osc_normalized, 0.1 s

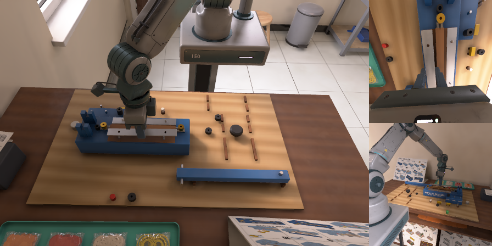R 568 -231 111, 0 0 -100, -100 -1 0, 23. Base. Camera 978 -125 646, -63 2 -77, 0 100 3

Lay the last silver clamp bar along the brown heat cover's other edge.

[0.001, -0.005, -0.008, 0.000, 0.000, 0.000, 0.78, 0.000, 0.000, 0.000]
